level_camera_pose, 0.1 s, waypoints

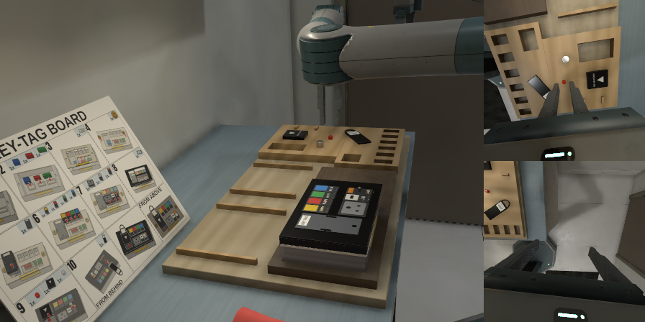R 467 253 1459, 0 100 0, 47 0 88, 128. L 206 377 1235, 0 100 0, -94 0 35, 26. Base. Camera 469, -3 36 93, 100 7 0
R617563615500600500547500588128 L552594559500600500406500535026 B500500500

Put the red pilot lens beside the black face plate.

L552602558
